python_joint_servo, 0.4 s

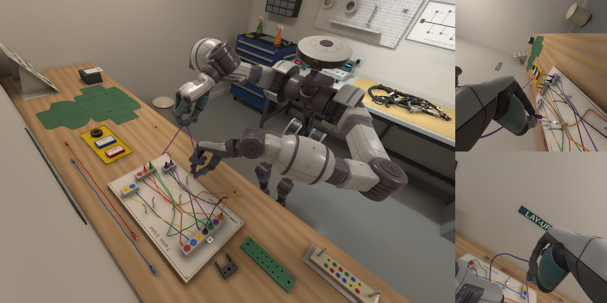R joints 136 38 -78 98 -124 80 -120, 868 -98 377, 32 0 -95, 95 0 32, 0, tips 25 56 133, 28 72 135, 9 56 79. L joints 123 35 -82 94 85 -42 -38, 872 -43 196, 60 -10 -79, -1 99 -14, 0, tips 21 -47 152, 25 -68 154, 9 -55 79. Torso joints 356. Base. Camera 1207 352 777, -59 -45 -67, -68 72 11
right.servo_j([2.381, 0.660, -1.363, 1.712, -2.170, 1.404, -2.099])
right.gripper.move(0.000)
right.move_thumb(0.025, 0.056, 0.133)
right.move_index(0.028, 0.072, 0.135)
right.move_middle(0.009, 0.056, 0.079)
left.servo_j([2.145, 0.604, -1.435, 1.637, 1.480, -0.726, -0.671])
left.gripper.move(0.000)
left.move_thumb(0.021, -0.047, 0.152)
left.move_index(0.025, -0.068, 0.154)
left.move_middle(0.009, -0.055, 0.079)
torso.move(0.356)
base.move(0.000, 0.000, 0.000)

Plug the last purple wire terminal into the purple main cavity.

right.servo_j([2.359, 0.483, -1.389, 1.562, -2.104, 1.458, -2.084])
right.move_thumb(0.029, 0.076, 0.119)
right.move_index(0.031, 0.053, 0.123)
left.servo_j([2.120, 0.777, -1.365, 1.630, 1.699, -0.762, -0.933])
left.move_thumb(0.023, -0.058, 0.148)
left.move_index(0.027, -0.059, 0.150)
torso.move(0.355)
